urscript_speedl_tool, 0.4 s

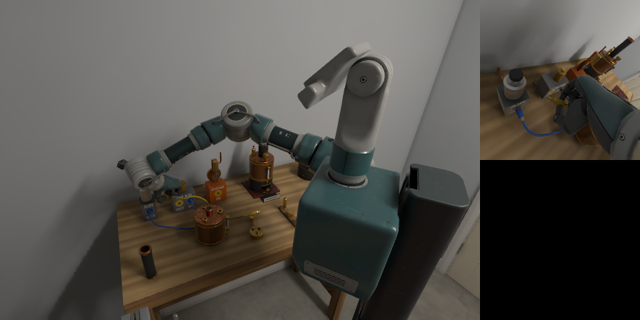R -258 584 751, -9 99 11, 50 -5 86, 0, tips 17 36 105, 19 57 107, 7 45 63, -10 42 56, -22 42 51. Base. Camera 701, 0 49 87, 100 0 0

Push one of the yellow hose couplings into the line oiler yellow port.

speedl(in_tool([-0.072, 0.045, 0.127, -0.15, -0.06, 0.93]), a=5)
rq_move(253)
set_thumb([0.000, 0.000, 0.000])
set_index([0.000, 0.000, 0.000])
set_middle([0.000, 0.000, 0.000])
set_ring([0.000, 0.000, 0.000])
set_little([0.000, 0.000, 0.000])
set_base([0.000, 0.000, 0.000])
